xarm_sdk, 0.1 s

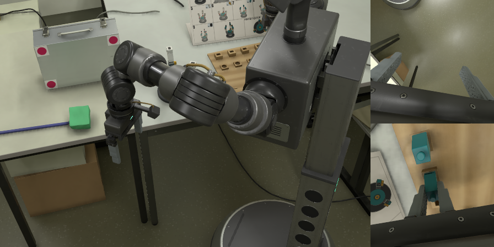R 305 -709 62, 0 0 -100, -67 75 0, 20. L 359 455 483, 0 0 -100, 0 100 0, 110. Base. Camera -198 1213 1494, 31 -63 -71, -91 -42 -3
right.set_servo_cartesian([305.4, -709.3, 62.3, 179.9, 0.3, -138.2])
right.set_gripper_position(153)
left.set_servo_cartesian([358.9, 455.3, 483.4, -180.0, 0.0, 180.0])
left.set_gripper_position(850)
base.move(0.0, 0.0, 0.0)

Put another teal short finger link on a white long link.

right.set_servo_cartesian([305.5, -709.4, 74.1, 179.9, 0.3, -138.2])
right.set_gripper_position(10)
base.move(0.1, 0.0, 0.0)
